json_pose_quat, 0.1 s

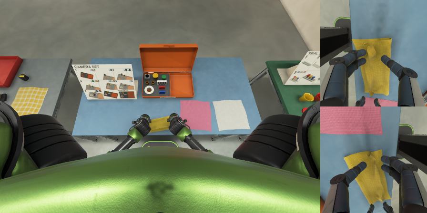R 293 -93 48, -3 0 -100, -100 -2 3, 33, tips 0 -25 145, 12 25 147, -12 25 146. L 287 101 47, -3 0 -100, 100 2 -3, 34, tips 0 26 146, 12 -25 147, -12 -25 147. Base. Head 0 69. Camera 87 0 953, 36 0 -93, 0 -100 0
{"right": {"position": [0.293, -0.093, 0.048], "rotation": [0.008, 0.714, -0.700, -0.010], "gripper": 0.033, "thumb": [0.000, -0.025, 0.145], "index": [0.012, 0.025, 0.147], "middle": [-0.012, 0.025, 0.146]}, "left": {"position": [0.287, 0.101, 0.047], "rotation": [0.008, -0.701, -0.713, 0.010], "gripper": 0.034, "thumb": [0.000, 0.026, 0.146], "index": [0.012, -0.025, 0.147], "middle": [-0.012, -0.025, 0.147]}, "base": [0.000, 0.000, 0.000], "head": [0.000, 1.199]}

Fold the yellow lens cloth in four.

{"right": {"position": [0.307, -0.088, 0.061], "gripper": 0.028, "thumb": [0.000, -0.021, 0.144], "index": [0.012, 0.022, 0.146], "middle": [-0.012, 0.022, 0.145]}, "left": {"position": [0.297, 0.098, 0.061], "gripper": 0.027, "thumb": [0.000, 0.021, 0.145], "index": [0.012, -0.022, 0.146], "middle": [-0.012, -0.021, 0.146]}, "head": [0.000, 1.197]}
